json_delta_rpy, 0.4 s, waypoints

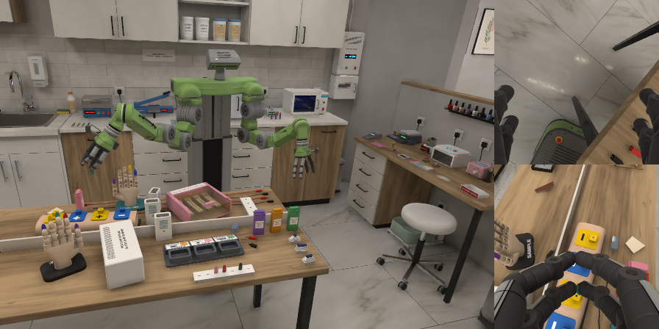R 455 -735 303, 4 -63 -77, -100 -5 -1, 0, tips 19 -8 146, 18 5 146, -18 8 146, -18 -8 146. L 541 284 141, 27 2 -96, 45 -89 10, 126, tips 18 74 147, 18 -74 147, -18 -74 147, -18 74 147. Base. Camera 1832 -740 836, -82 43 -38, 45 89 5

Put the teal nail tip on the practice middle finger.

{"right": {"position": {"x": 0.7, "y": -1.3, "z": -1.0}, "rotation": {"roll": 0.0, "pitch": 0.2, "yaw": 0.2}, "thumb": {"thumb_x": 0.0, "thumb_y": 2.5, "thumb_z": -1.0}, "index": {"index_x": 0.0, "index_y": -4.0, "index_z": -1.8}, "middle": {"middle_x": 0.0, "middle_y": -4.0, "middle_z": -1.8}, "ring": {"ring_x": 0.0, "ring_y": 4.3, "ring_z": -1.0}}, "left": {"position": {"x": 1.4, "y": -1.2, "z": 0.1}, "rotation": {"roll": 0.1, "pitch": 0.1, "yaw": 0.0}}, "base": {"forward": -14.0, "left": 30.8, "turn_left": -1.8}}
